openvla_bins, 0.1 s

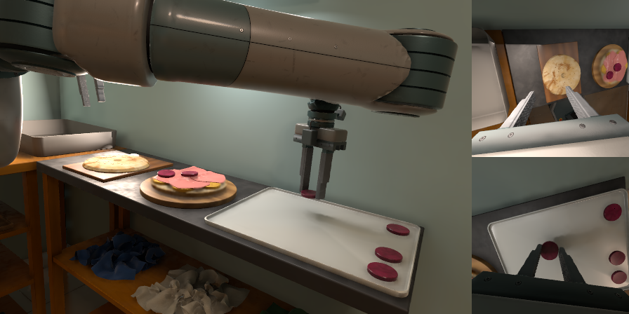R 195 86 787, -7 97 22, 55 22 -81, 45. L -510 -202 1103, 15 99 7, 83 -9 -55, 80. Base. Camera 307, 8 -97 -22

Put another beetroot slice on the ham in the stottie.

112 122 135 128 124 127 87 128 128 128 128 128 128 159 128 128 128
